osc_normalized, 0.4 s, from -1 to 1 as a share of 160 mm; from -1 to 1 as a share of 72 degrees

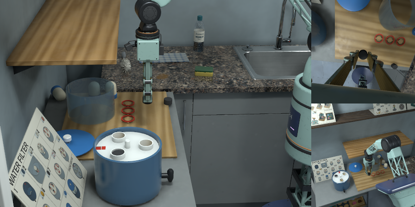R 779 102 170, 1 -2 -100, 0 -100 2, 37. Camera 837 1749 946, -5 -89 -45, -100 5 0

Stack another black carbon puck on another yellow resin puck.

[0.046, 0.652, 0.283, 0.000, 0.000, 0.000, 0.74]
